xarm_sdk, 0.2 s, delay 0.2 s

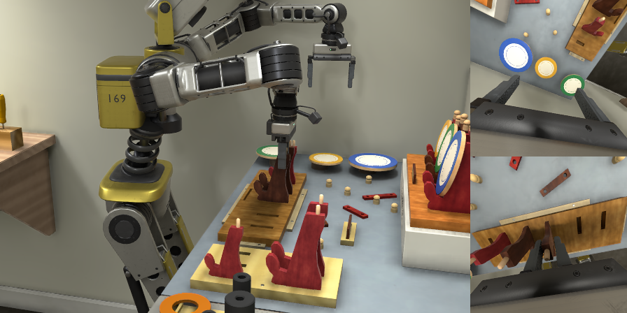R 352 -28 136, -1 -1 -100, -20 -98 1, 23. L 500 280 291, 0 0 -100, -100 0 0, 110. Base. Camera 296 -1525 640, -5 95 -31, 100 5 0
right.set_servo_cartesian([352.2, -27.7, 135.9, 179.6, 0.3, -11.4])
right.set_gripper_position(179)
left.set_servo_cartesian([500.0, 280.2, 290.7, 179.8, 0.1, -90.0])
left.set_gripper_position(850)
base.move(0.0, 0.0, 0.0)

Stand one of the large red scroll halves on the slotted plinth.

right.set_servo_cartesian([352.3, -27.4, 146.4, 179.8, 0.2, -11.4])
left.set_servo_cartesian([500.4, 280.1, 291.1, 179.8, 0.1, -90.0])
base.move(-0.2, 0.0, 0.0)
